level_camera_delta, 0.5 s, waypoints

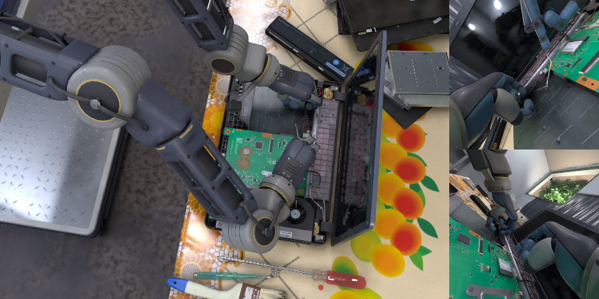R 127 884 323, 37 75 54, 43 -66 62, 0, tips 17 37 67, 14 40 104, 5 36 62, -8 34 56. L 140 924 423, 33 94 -9, -91 34 23, 6, tips 14 -26 90, 15 -52 91, 5 -37 62, -9 -34 55. Camera 936, -2 94 34, 100 2 0

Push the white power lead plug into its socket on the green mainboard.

Rt500500500i500500501m500500500r500500500 L499502500500500500499t500498500i499502500m500500500r500500499
